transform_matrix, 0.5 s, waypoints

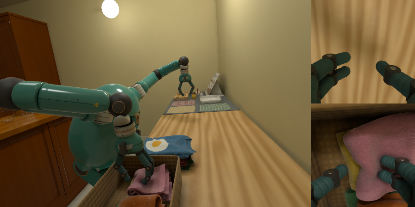R 309 -450 842, 6 1 -100, 100 -1 6, 45, tips 0 -31 145, 12 33 146, -12 30 146. L 437 359 970, 0 0 -100, 100 -1 0, 36, tips 0 27 145, 12 -26 147, -12 -26 147. Base. Camera 512 -887 1156, -24 95 -18, 97 22 -12
right matrix: 0.008 0.998 0.057 0.309 1.000 -0.008 0.010 -0.450 0.010 0.057 -0.998 0.842; gripper: 0.045; thumb: 0.000 -0.031 0.145; index: 0.012 0.033 0.146; middle: -0.012 0.030 0.146
left matrix: 0.011 1.000 -0.001 0.437 1.000 -0.011 0.000 0.359 0.000 -0.001 -1.000 0.970; gripper: 0.036; thumb: 0.000 0.027 0.145; index: 0.012 -0.026 0.147; middle: -0.012 -0.026 0.147
base: 0.000 0.000 0.000

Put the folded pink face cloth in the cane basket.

right matrix: 0.008 0.998 0.060 0.307 1.000 -0.009 0.009 -0.451 0.009 0.060 -0.998 0.846; gripper: 0.042; thumb: 0.000 -0.030 0.145; index: 0.012 0.030 0.146
left matrix: 0.010 1.000 -0.009 0.437 1.000 -0.010 -0.004 0.358 -0.004 -0.009 -1.000 0.971; gripper: 0.037; middle: -0.012 -0.027 0.147
base: 0.000 0.000 0.001
